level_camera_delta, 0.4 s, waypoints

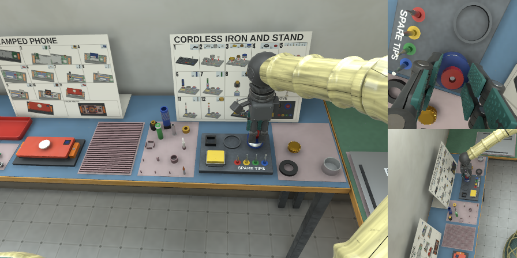R 140 678 587, -1 100 0, 1 0 100, 37. Camera 755, -5 74 67, 100 7 0

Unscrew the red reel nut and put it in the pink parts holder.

R499499500500575500500
